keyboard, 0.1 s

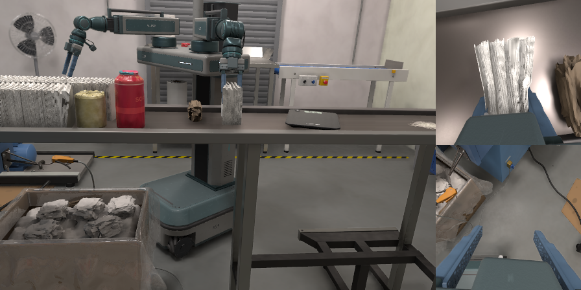R -690 236 1671, -29 93 -22, -60 0 80, 80. L 53 235 1167, 1 93 -37, -100 0 -4, 38. Camera 1152, 1 32 95, 100 -4 0

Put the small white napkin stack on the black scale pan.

R> r1 L> r1 x4
